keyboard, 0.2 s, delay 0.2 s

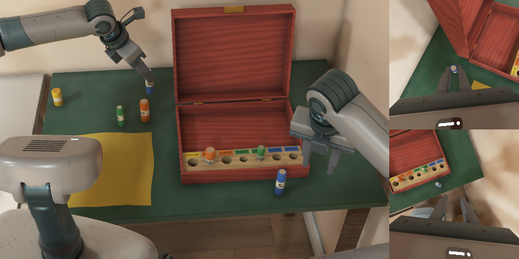R 267 845 766, 11 97 24, 91 0 -42, 42. L -136 910 1162, 36 89 28, 60 1 -80, 21. Base. Camera 1044, 0 70 72, 100 0 0

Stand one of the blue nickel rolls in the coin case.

L> d39 s28 e2 x21
